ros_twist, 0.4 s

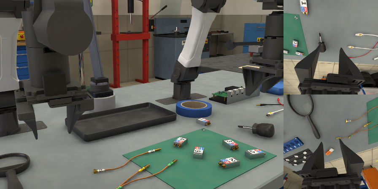R 406 -268 113, -2 2 -100, 14 99 2, 51. L 387 283 104, 0 0 -100, 2 100 0, 59. Camera 887 -392 298, -82 51 -25, 53 85 0

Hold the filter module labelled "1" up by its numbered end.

right_twist: {linear: {x: 0.018, y: 0.104, z: -0.014}, angular: {x: -0.01, y: 0.00, z: -0.63}}
right_gripper: {position: 0.035}
left_twist: {linear: {x: -0.073, y: -0.076, z: -0.005}, angular: {x: 0.01, y: -0.02, z: 0.04}}
left_gripper: {position: 0.047}
